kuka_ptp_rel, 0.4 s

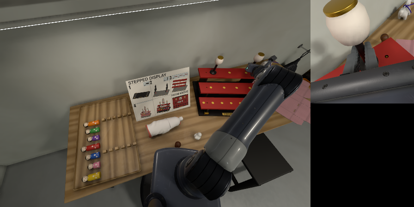R joints 37 71 46 98 20 72, 758 -425 253, 89 -24 -38, -26 -97 1, 12. Torso joints 573. Base. Head 6 57. Camera 12 159 825, 54 6 -84, 10 -99 0

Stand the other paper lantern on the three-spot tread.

PTP_REL {A1 0.13, A2 2.39, A3 -2.45, A4 -0.20, A5 0.11, A6 0.16}
GRIP(0.0)
